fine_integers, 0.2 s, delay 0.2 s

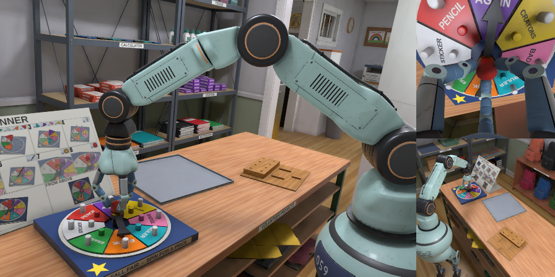R 566 -218 89, 0 1 -100, -97 24 1, 29, tips 0 -22 145, 21 12 146, -18 12 145. Base. Camera 570 582 502, -26 -93 -27, -97 24 10
56561,-21831,8920,-19415,24695,127,2898,0,-2180,14519,2086,1190,14619,-1822,1171,14528,0,0,0

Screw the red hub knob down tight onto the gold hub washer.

56634,-21826,8913,-19684,24477,116,3417,0,-2456,14522,2290,1292,14619,-2047,1298,14535,2,-3,0
